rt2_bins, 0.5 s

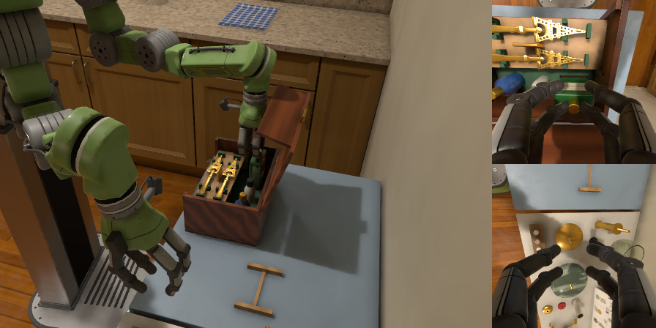R 443 -528 1029, 26 -3 -97, 96 -13 26, 35, tips 18 -25 147, 18 25 147, -18 25 147, -18 -25 147. L 540 -13 927, 0 0 -100, 14 99 0, 28, tips 18 22 147, 18 -22 146, -18 -14 148, -18 15 149. Base. Camera 607 -919 1570, -7 79 -61, 99 12 3

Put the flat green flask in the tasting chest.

0 128 128 128 128 128 128 185 128 128 128 128 128 128 128 128 128 128 128 128 129 128 125 130 127 128 199 128 128 128 128 128 128 128 128 128 128 128 128 128 128 128
